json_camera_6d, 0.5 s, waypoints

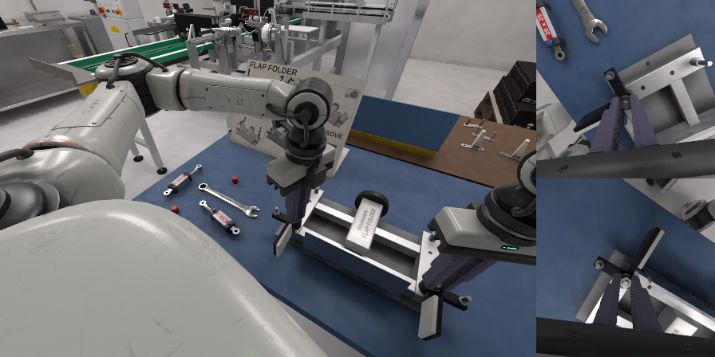R 300 181 393, 0 74 67, -99 -11 11, 16. L 62 81 503, 0 74 67, 79 -42 45, 16. Base. Camera 485, 0 -74 -67
{"right": {"position": [0.300, 0.181, 0.393], "rotation": [-0.156, 0.664, -0.731, -0.988, -0.107, 0.113], "gripper": 0.016}, "left": {"position": [0.062, 0.081, 0.503], "rotation": [-0.615, -0.531, 0.583, 0.789, -0.415, 0.454], "gripper": 0.016}, "base": [0.000, 0.000, 0.000]}

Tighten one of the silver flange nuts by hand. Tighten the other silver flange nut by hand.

{"right": {"position": [0.300, 0.181, 0.393], "rotation": [-0.932, 0.243, -0.268, -0.362, -0.629, 0.688], "gripper": 0.000}, "left": {"position": [0.062, 0.081, 0.503], "rotation": [0.375, -0.624, 0.686, 0.927, 0.251, -0.278], "gripper": 0.000}, "base": [0.000, 0.000, 0.000]}
